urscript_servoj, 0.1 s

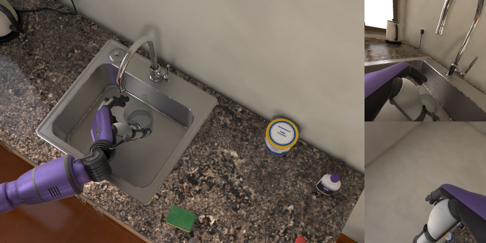R joints 33 32 -24 125 -112 32 -109, 668 -42 1530, -6 100 3, 97 5 25, 168, tips 26 -19 216, 37 182 218, 7 183 219, -22 184 213, -49 181 180. L joints -11 18 11 106 -32 -75 131, 587 806 883, 66 31 -69, 43 -90 1, 136, tips 26 -1 218, 41 -163 220, 11 -164 220, -17 -70 116, -37 -68 104. Torso joints 678. Camera 658 24 2668, 6 37 -93, 98 -21 -2
servoj([0.5759, 0.5606, -0.4136, 2.1835, -1.9535, 0.5553, -1.9008]) # right
rq_move(0) # right
set_thumb([0.026, -0.019, 0.216]) # right
set_index([0.037, 0.182, 0.218]) # right
set_middle([0.007, 0.183, 0.219]) # right
set_ring([-0.022, 0.184, 0.213]) # right
set_little([-0.049, 0.181, 0.180]) # right
servoj([-0.1882, 0.3219, 0.1928, 1.8582, -0.5559, -1.3090, 2.2835]) # left
rq_move(48) # left
set_thumb([0.026, -0.001, 0.218]) # left
set_index([0.041, -0.163, 0.220]) # left
set_middle([0.011, -0.164, 0.220]) # left
set_ring([-0.017, -0.070, 0.116]) # left
set_little([-0.037, -0.068, 0.104]) # left
set_torso([0.678])

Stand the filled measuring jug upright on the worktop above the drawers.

servoj([0.5738, 0.5615, -0.4135, 2.1846, -1.9525, 0.5539, -1.9025]) # right
set_thumb([0.026, -0.018, 0.216]) # right
servoj([-0.1639, 0.3137, 0.1776, 1.7924, -0.5840, -1.2873, 2.3139]) # left
rq_move(53) # left
set_thumb([0.026, -0.003, 0.218]) # left
set_middle([0.011, -0.160, 0.220]) # left
set_ring([-0.017, -0.071, 0.116]) # left
set_torso([0.679])
